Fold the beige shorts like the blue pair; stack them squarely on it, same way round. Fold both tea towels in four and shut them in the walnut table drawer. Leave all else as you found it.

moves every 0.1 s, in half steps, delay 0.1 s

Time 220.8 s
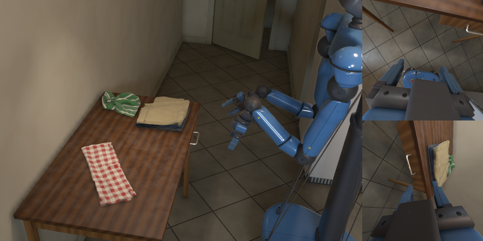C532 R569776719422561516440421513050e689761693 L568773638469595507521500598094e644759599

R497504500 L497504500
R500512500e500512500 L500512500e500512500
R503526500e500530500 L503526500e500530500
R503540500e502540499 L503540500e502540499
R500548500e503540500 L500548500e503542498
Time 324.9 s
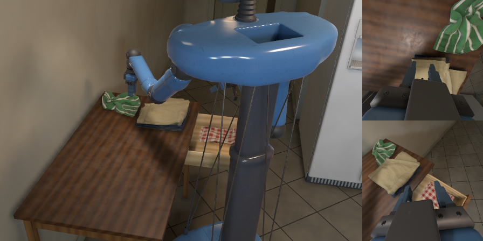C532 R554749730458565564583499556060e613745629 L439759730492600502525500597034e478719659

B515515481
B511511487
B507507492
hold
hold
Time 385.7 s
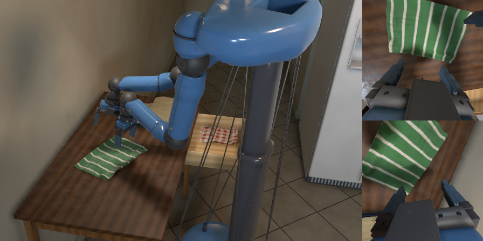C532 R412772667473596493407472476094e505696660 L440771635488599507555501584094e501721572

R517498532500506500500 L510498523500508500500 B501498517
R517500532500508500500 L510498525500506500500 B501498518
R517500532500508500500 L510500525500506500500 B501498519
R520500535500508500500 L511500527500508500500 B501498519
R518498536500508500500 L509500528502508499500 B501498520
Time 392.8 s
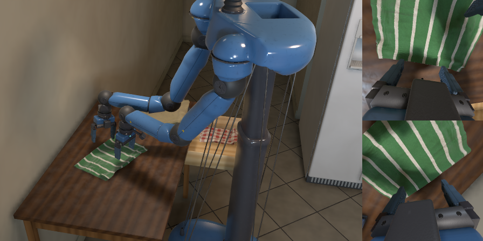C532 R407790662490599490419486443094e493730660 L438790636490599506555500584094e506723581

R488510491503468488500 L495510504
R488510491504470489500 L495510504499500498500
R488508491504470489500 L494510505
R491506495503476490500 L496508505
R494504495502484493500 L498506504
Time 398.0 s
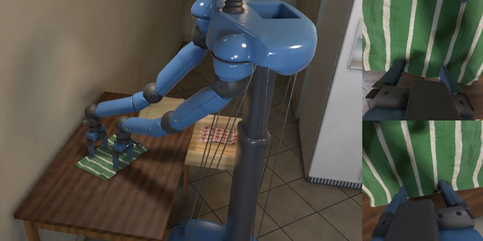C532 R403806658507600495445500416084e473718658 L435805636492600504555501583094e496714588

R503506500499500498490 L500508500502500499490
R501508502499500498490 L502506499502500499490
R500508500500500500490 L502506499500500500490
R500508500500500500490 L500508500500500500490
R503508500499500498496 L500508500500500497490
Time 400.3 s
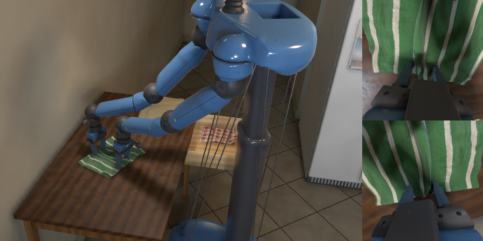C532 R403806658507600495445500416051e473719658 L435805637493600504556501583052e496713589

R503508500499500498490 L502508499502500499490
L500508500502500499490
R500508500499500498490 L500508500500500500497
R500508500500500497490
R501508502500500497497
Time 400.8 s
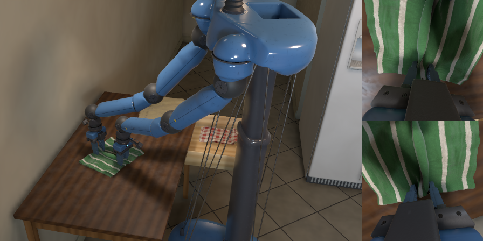C532 R403806658507600495445500416032e473719658 L435805636492600504555501583030e496713589

R501508502500500500500
hold
L502508499502500499500
hold
hold
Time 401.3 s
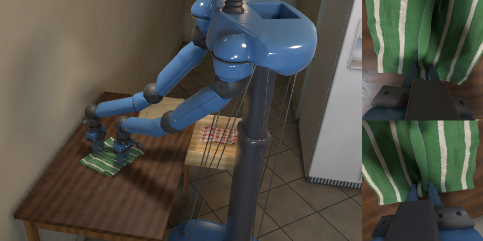C532 R403806658506600496445500416029e473719658 L435805636492600504555501583030e496713588

hold
R503508500499500498490 L503508500502500499490
R503508500499500498490 L503508500502500499490
R501508502500500497490 L502508499500500500490
hold
R503508500500500500490 L503508500500500497490
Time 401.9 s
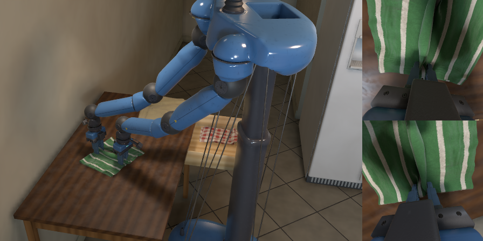C532 R403806658507600496445500416020e473718658 L435805636492600505555501583021e496714588

R504508502500500500490 L503508500500500497490
R503508500499500498490 L502508499500500500490
R503508500499500498493
R501508502500500500494 L502508499502500499494
R501508502502500499495 L502508499500500497494
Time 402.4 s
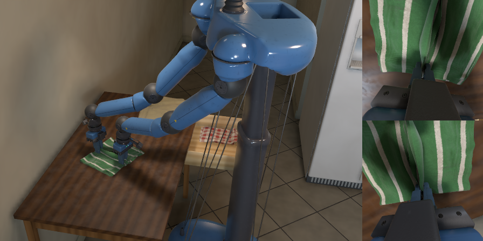C532 R403806658507600495445500416005e473719658 L435805637492600505555500583007e496714588

L500508497499500498500
hold
hold
R501508502499500498490 L502510499
hold
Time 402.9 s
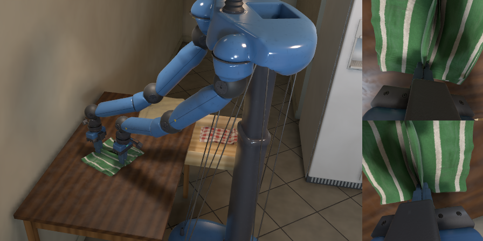C532 R403806658507600496445500416004e473719658 L435805637493600505555500583007e496713589

R501506502
L500508497
R500508500
hold
hold
hold
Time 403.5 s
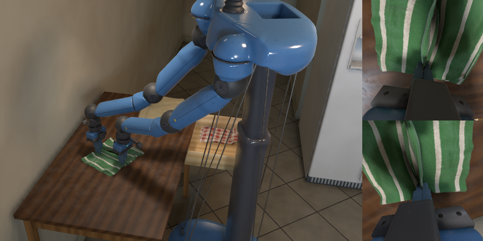C532 R403806658507600495445500416004e473718658 L435805637493600505555500583007e495713589

R501508502
L500510497
hold
hold
L500508497
hold
hold
R501510502
hold
R501508502 L500510497
hold
hold
L500508497
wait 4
L500510497
hold
hold
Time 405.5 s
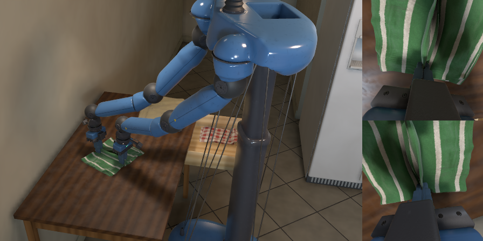C532 R403806658507600495445500416004e473719658 L435805637493600505555500583007e495713589

R500510500 L500508497
hold
R501508502
hold
L500510497
hold
L500508497
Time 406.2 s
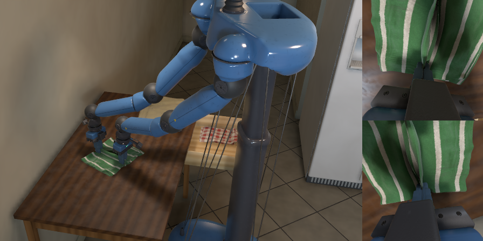C532 R403806658507600495445500416004e473719658 L435805637493600505555500583007e495713589

R500510500
hold
hold
R501508502
L500510497
hold
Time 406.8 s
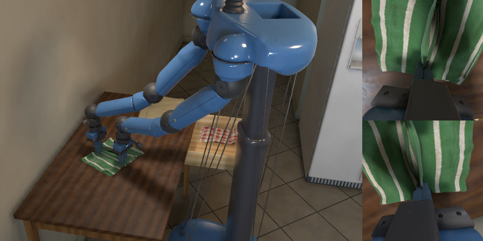C532 R403806658507600495445500416004e473719658 L435805637493600505555500583007e495713589

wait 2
R501500502 L500502497
R501492502 L502494496
R500482500 L503480498
R502470499 L502470499
R503464500 L502466499
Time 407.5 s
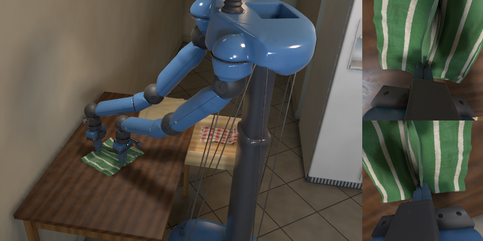C532 R403804658508600495445500416004e475720658 L435803636493600504555500583006e498716587

R501464502 L503466498
R500466500 L502466499
R500468500 L502468499500500500500
R500474500 L502474499500500500490
R498480501 L502482499
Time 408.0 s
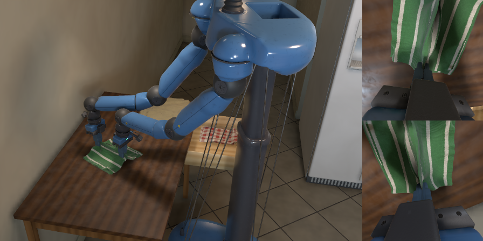C532 R403794658507600495445500416004e478722658 L436794636493600505555500583006e501719584

L502492499
R500496500
hold
hold
hold
hold
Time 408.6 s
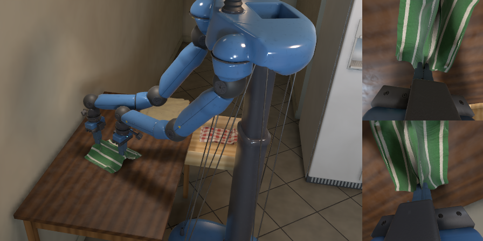C532 R403791658508600495445500416004e478722658 L436791636493600505555500583005e501720584

R498484501500502500500 L501484502
R498466501 L501466502
R498452501 L501452502
R500442500 L501442502
R500442500 L503442500500498500500
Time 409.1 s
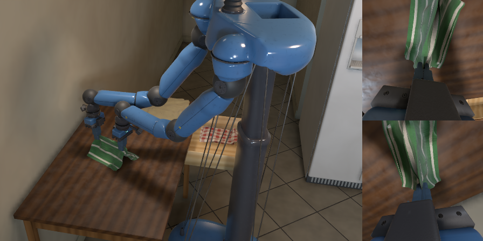C532 R403783658508600495445500417004e478722658 L436783636493600505555500583005e502720583

R500446500500502500500 L502448499500500500500
R500452497498508504500 L498454491497508502500
R502456493495516506500 L494456479494516505500
R506460488492520506500 L493462465492520506500
R509466483491522505500 L491468456492520506500
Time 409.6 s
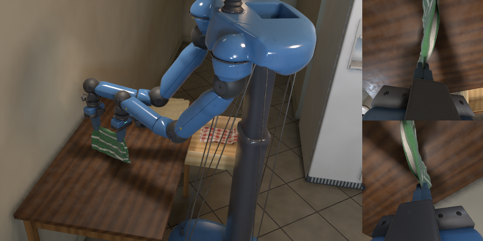C532 R403770657504600492438496422004e480723658 L435769633490599503561504579005e503721583

R511476481492522506500 L487478454492522506500
R511486481495522506500 L485486458492522506500
R509494483495524506500 L486492463494522505500
R511496484495524504500 L486496465495524504500
R512498486498524504500 L484498467496524505500
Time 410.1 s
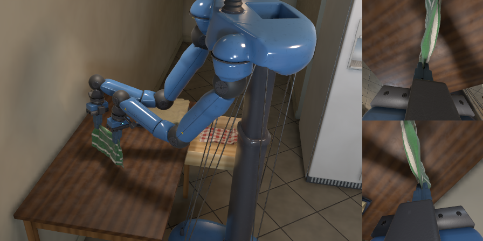C532 R406765652495599486423488437004e485727658 L431765622485599500576512564005e504723578

R511498484498524504500 L485498468496524505500
R512498483496524505500 L485496468498524504500
R513496485496524505500 L485496468498524504500
R513498485498524504500 L484498469498524507500
R513498485498524504500 L485498471498524507500
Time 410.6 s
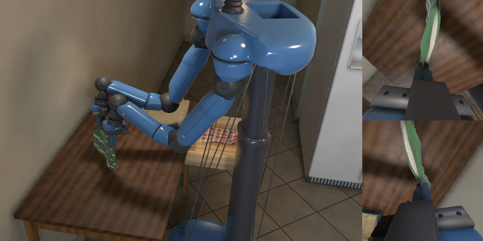C532 R409764647488598486412483457004e492730656 L426764613480598501588517544005e505725573

R515498483496524505500 L487498470496524505500
R515498483496524505500 L485498471496524505500
R515498483498524504500 L484498472496524505500
R515500483498524504500 L484500472498522504500
R513500487498518504500 L487500477498518504500
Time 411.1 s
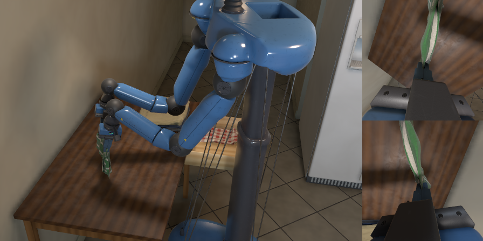C532 R413764643480597487405478479004e499733655 L422764605476597504595523522005e506727569

R509500493498512504500 L492500483498514504500
R505498496498508501500 L497500492
hold
L500498500499500498500
hold
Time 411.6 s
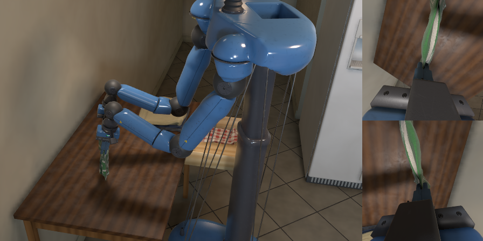C532 R415764641478597488404476487004e503734654 L420764602474597505596525514005e506727567

hold
hold
L502500499
hold
hold
hold
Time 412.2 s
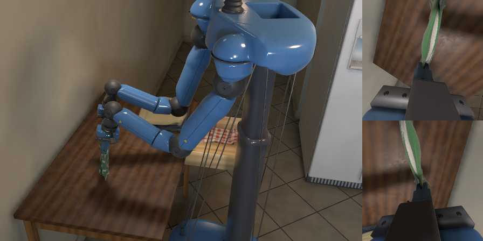C532 R415764641478597488404476487004e503734654 L420764602475597505596524514005e505727567

hold
hold
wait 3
B498500499
B492501497
B483503493
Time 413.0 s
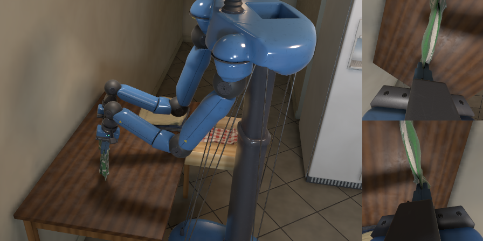C532 R415764641478597488404476487004e503734654 L420764602475597505596524514005e506727567

B472505489
R508494501 B462507485
B453508482
B447509480
B442510478
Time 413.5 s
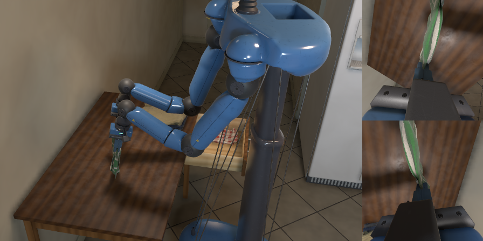C532 R433764647477597489403477492004e522734656 L437764608476597506597524509005e521727569

B439512476
B437512474
B437512474
B437512475
B440511477
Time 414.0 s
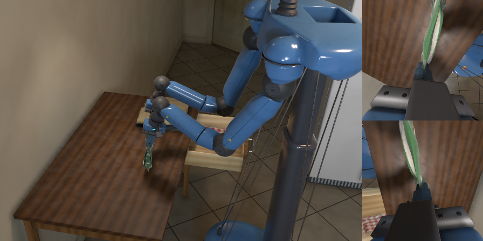C532 R473764656476597491403476501004e563734657 L473764617476597509597524500005e553727570

B445510479
B452509481
B459507483
B467505487
B477504491
